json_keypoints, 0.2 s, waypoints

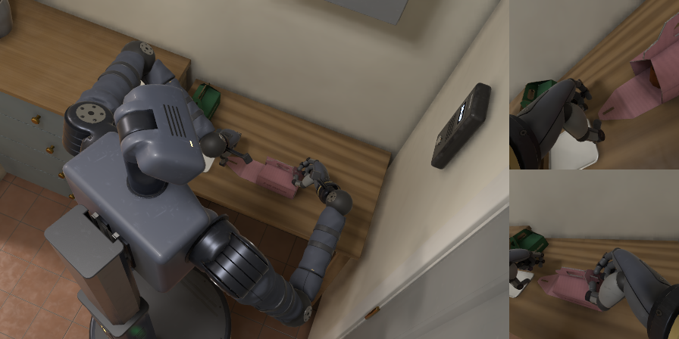R 522 -90 94, -22 68 -70, 95 31 0, 8, tips 18 31 106, 18 63 108, 6 44 75, -10 40 66, -21 39 59. L 455 120 38, 0 0 -100, -95 -31 0, 29, tips 16 -17 107, 16 -77 108, 6 -43 74, -10 -40 66, -22 -39 59. Base. Camera -217 -401 1448, 42 26 -87, 67 -74 10
{"right": {"points": [548.0, -171.0, 178.9, 508.8, -94.1, 94.4, 535.0, -85.6, 94.4], "thumb": [18.0, 30.7, 106.0], "index": [17.9, 62.7, 107.9], "middle": [6.4, 43.8, 74.5], "ring": [-9.7, 40.5, 65.9], "little": [-21.4, 38.8, 59.3]}, "left": {"points": [454.4, 120.7, 157.9, 431.4, 112.8, 37.8, 477.9, 128.0, 37.9], "thumb": [15.6, -16.5, 106.9], "index": [16.0, -77.3, 107.6], "middle": [6.0, -43.5, 74.3], "ring": [-9.7, -40.3, 66.0], "little": [-21.5, -38.9, 59.5]}, "base": [0.0, 0.0, 0.000]}

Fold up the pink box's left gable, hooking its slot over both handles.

{"right": {"points": [547.5, -170.0, 177.9, 508.6, -93.0, 93.4, 534.3, -84.8, 93.4], "thumb": [18.1, 30.5, 106.1], "index": [17.2, 63.2, 108.0], "middle": [6.4, 43.0, 74.2], "ring": [-9.8, 40.4, 65.9], "little": [-21.1, 38.8, 59.4]}, "left": {"points": [453.5, 123.0, 153.2, 431.2, 113.2, 33.2, 477.1, 128.2, 33.2], "thumb": [15.6, -16.5, 106.8], "index": [16.0, -77.0, 106.8], "middle": [6.0, -43.8, 74.4], "ring": [-9.8, -40.4, 66.7], "little": [-20.7, -39.3, 58.9]}}
